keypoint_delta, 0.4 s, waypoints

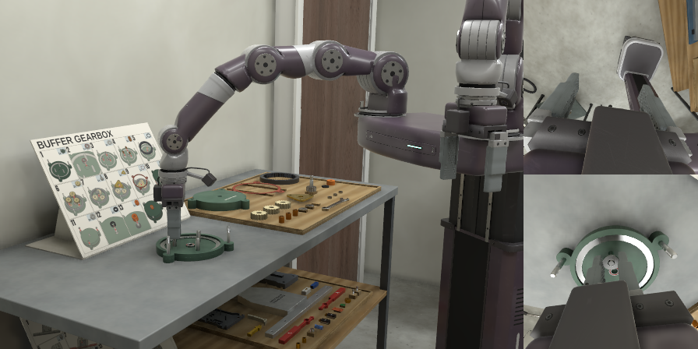R -204 436 1424, 0 100 0, -7 0 100, 24. L 350 209 1009, 0 100 0, -41 0 91, 94. Base. Camera 483, 0 20 98, 100 -1 0

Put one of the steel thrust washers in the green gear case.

R501524500498500523502500475 L501500500499500499499500499 B500500500
